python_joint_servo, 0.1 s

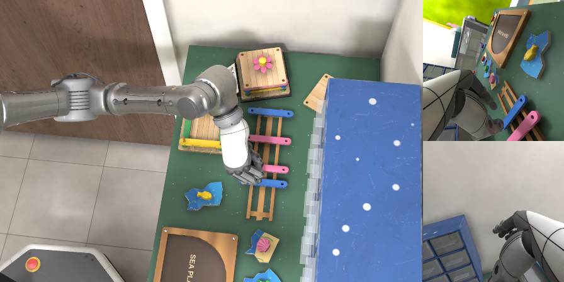R joints 68 59 -43 136 -144 90 -51, 580 -92 397, 53 58 -63, 81 -56 17, 104, tips 9 -10 133, 25 112 135, 7 113 135, -11 113 131. L joints 12 34 1 108 68 -78 -85, 613 330 68, 56 -2 -83, 4 100 0, 9, tips 16 -32 134, 16 -69 136, 6 -47 80, -11 -43 71. Torso joints 707. Base. Camera 649 -185 1348, -10 41 -90, 99 9 -7
right.servo_j([1.194, 1.032, -0.757, 2.373, -2.513, 1.576, -0.895])
right.gripper.move(0.104)
right.move_thumb(0.009, -0.010, 0.133)
right.move_index(0.025, 0.112, 0.135)
right.move_middle(0.007, 0.113, 0.135)
right.move_ring(-0.011, 0.113, 0.131)
left.servo_j([0.215, 0.590, 0.012, 1.882, 1.192, -1.362, -1.489])
left.gripper.move(0.009)
left.move_thumb(0.016, -0.032, 0.134)
left.move_index(0.016, -0.069, 0.136)
left.move_middle(0.006, -0.047, 0.080)
left.move_ring(-0.011, -0.043, 0.071)
torso.move(0.707)
base.move(0.000, 0.000, 0.000)

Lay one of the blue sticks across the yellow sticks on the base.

right.servo_j([1.194, 1.033, -0.756, 2.374, -2.512, 1.576, -0.895])
left.servo_j([0.230, 0.568, -0.016, 1.830, 1.167, -1.330, -1.521])
left.move_thumb(0.015, -0.033, 0.134)
base.move(0.000, 0.000, -0.001)
